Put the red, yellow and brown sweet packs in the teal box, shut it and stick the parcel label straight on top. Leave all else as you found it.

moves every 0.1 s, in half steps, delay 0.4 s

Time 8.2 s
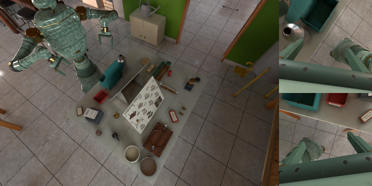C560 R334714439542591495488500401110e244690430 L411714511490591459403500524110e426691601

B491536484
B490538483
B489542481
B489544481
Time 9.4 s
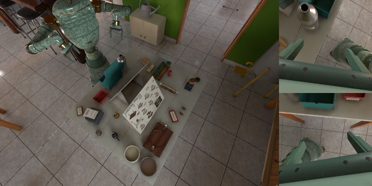C560 R346714476541591488472500404110e255690480 L434714535484591461408500538110e461691621

B486556475
B486556475
B486556475
B486556475
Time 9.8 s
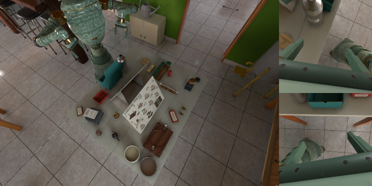C560 R354715492540591486466500406110e263690502 L445715545481591463411500545110e478691628

B486556475
B486556475
B487555475
B487554476
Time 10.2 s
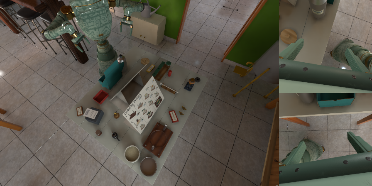C560 R363715509538591483459500409110e273690525 L458715555478591464414500551110e497691635

B486553477
B486553476
B487551477
B488551477
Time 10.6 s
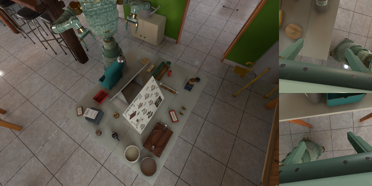C560 R373714524537591480452500412110e284690547 L471715563475591466418500558110e516691640

B488549478
B488547479
B489545480
B489543481
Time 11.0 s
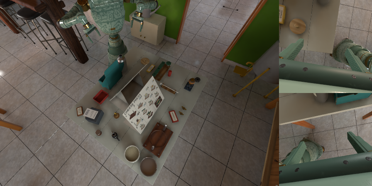C560 R383714538535591477446500416110e297690568 L484714570473591467423500563110e534691644

B489541482
B490539483
B491536484
B492534485
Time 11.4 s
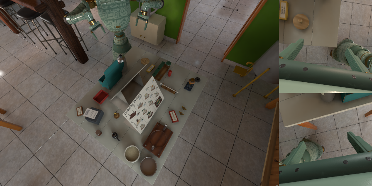C560 R394714550534591475441500419110e309690585 L496714575471591469427500568110e551691646

B492531486
B493529487
B493525489
B494522490
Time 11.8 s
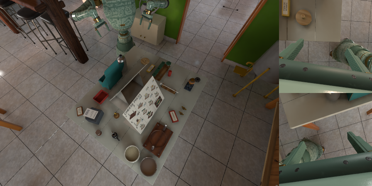C560 R402714558533591474437500422110e320690599 L505715579470591471430500571110e565691647

B495520491
B496517492
B496513494
B497510496
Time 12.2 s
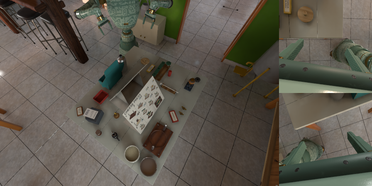C560 R410714565532591472434500425110e329690608 L514715582468591472433500574110e576691647

B498507497
B499504498
hold
B501503499
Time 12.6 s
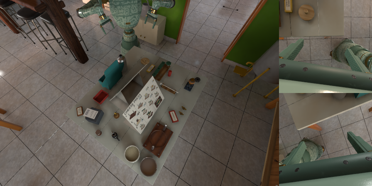C560 R413714569531591472433500426110e334690614 L518715583468591473434500575110e582691647

B502506498
B502509496
B503513495
B504517494
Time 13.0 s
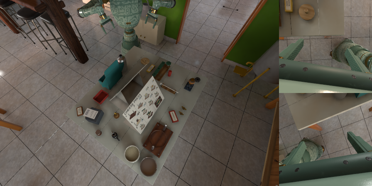C560 R414714569531591472432500426110e336690616 L519715583468591473435500576110e583691647

B505520493
B506523492
B507526491
B508529490
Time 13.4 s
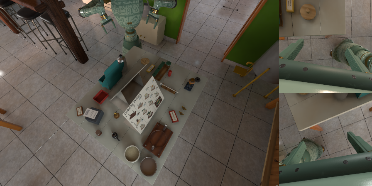C560 R417715569531591471431500427110e339690616 L521715582468591473436500576110e587691645

B509533488
B510536487
B510539486
B511541486
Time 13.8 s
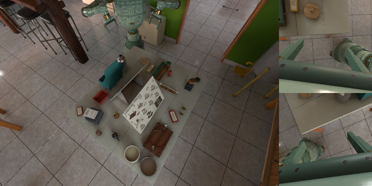C560 R425715569530591470430500429110e347690618 L530714579467591474438500578110e596691641

B512545485
B512547483
B513550482
B514552482
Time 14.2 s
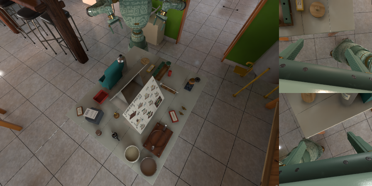C560 R437715567529591469427500432110e360690619 L542715573466591475441500581110e609691633

B515555481
B516557480
B516559479
B517562478
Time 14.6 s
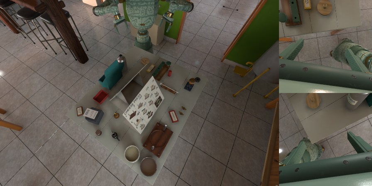C560 R450714566527591468424500435110e378690621 L555715567465591477444500583110e627691623

B517564477
B518565477
B519567476
B519568476
